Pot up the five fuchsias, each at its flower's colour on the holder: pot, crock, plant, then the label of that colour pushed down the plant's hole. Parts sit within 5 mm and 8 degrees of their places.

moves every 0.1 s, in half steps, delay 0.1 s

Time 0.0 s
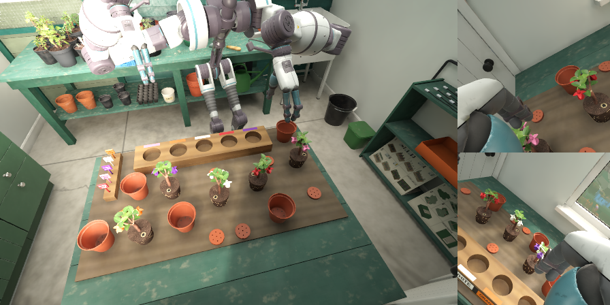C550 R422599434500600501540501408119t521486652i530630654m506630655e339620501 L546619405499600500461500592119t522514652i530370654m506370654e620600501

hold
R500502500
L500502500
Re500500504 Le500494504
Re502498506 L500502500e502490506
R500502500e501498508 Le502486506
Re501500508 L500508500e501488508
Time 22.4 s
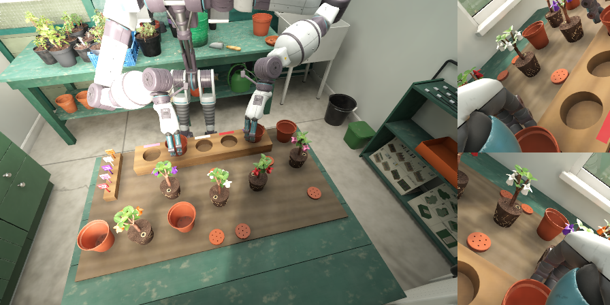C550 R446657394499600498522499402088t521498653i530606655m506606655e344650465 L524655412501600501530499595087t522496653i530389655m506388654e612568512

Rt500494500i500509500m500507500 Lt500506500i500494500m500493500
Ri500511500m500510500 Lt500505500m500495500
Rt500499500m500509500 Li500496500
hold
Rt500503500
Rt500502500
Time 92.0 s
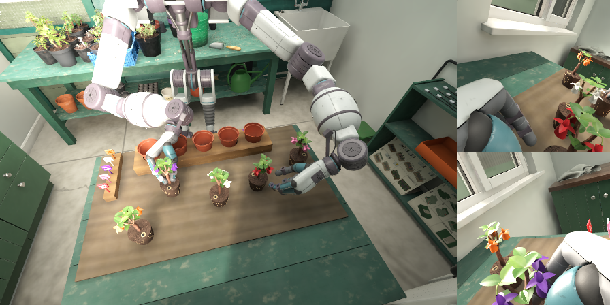C550 R446655353533564431409500458000t522543652i525569654m509554581e351640449 L541656348434564539550500586022t521472653i522413655m509446593e579605458

R548450535500446500500e440468500
R548456537500436500500e426460503
R548456535500430498500e422452501
R550460536500428498500e424444497
R552464534500428498500e434438491
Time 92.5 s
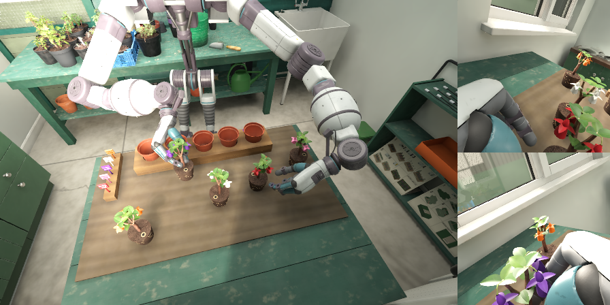C550 R460643363562565456442500419000t522543652i525569654m509555579e335629449 L541656349434564539550500586022t521472653i522413655m509446593e579605458

R554462534500428498500e445430484
R556464534502428498500e456420475
R556466536502428498500e468412464
R556468534500428498500e483400455
R552474530500436498500e497400450
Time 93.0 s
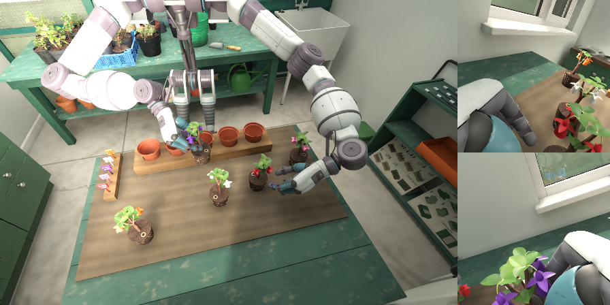C550 R475635374576565501501500400000t522543652i525569654m509555579e326609441 L541656349434564539550500586022t521472653i522413655m509446593e579605458

R547476523500446498500e510400449
R545482523502450498500e521408451
R543484521502452498500e533440458
R543484521500454498500e542476469
R545490523500454500500e554514474
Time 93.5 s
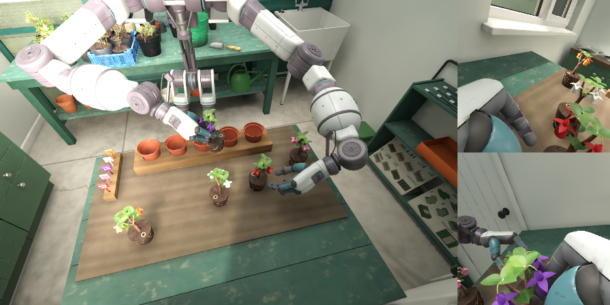C550 R487630383568564536546501411000t521543652i525569654m509555579e332592430 L541655348434564539550500586022t521472653i522413655m509446593e579605458

R554486526500448500500e576542477
R564488534502438500500
R571492541502432498500
R573494541500430498500
R575498543500430500500
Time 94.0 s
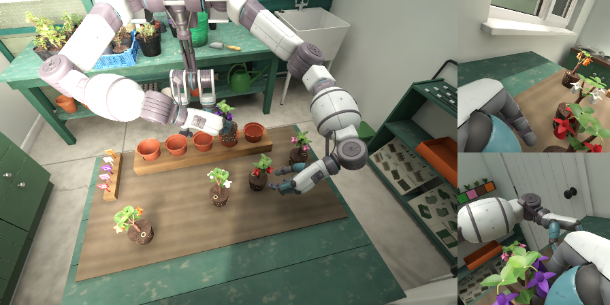C550 R501628393541564565585501447000t521543652i525569654m509555579e359602423 L541656348434564539550500586022t521472653i522413655m509446593e579605458

R575498545500430500500e662492471
R577500549500432500500e668480478
R577504549498438500500e665466485
R575512551498452502500e641454492
R567512545498468502500e608456499
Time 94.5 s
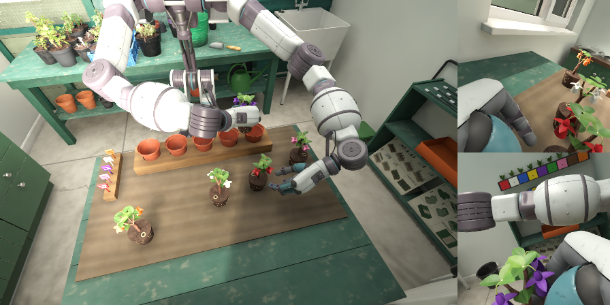C550 R519628406498564577600499503000t521543652i525569654m509555579e400597418 L541656348434564539550500586022t521472653i522413655m509446593e579605458

R544520533500482502500e568482505
R521526517e532504506
R506528504t503507498m500501499
R502528500
R500538500
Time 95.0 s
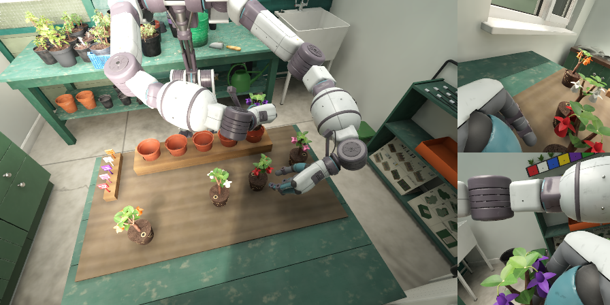C550 R526634411488564576599500515000t522543652i525569654m509556579e410596419 L541655348434564539550500586022t521472653i522413655m509446593e579605458

R500544502
R502538500498500500500
R502532500
R500520500
hold
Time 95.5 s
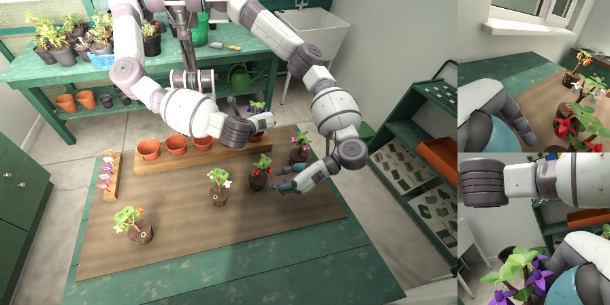C550 R527644412489564576599500515000t522543652i525569654m509556578e412601421 L542656348434564539550500586022t521472653i522413655m509446593e579605458

hold
hold
R500512500500502498500
R500524500502506496500e490514503
R498536500502506494500
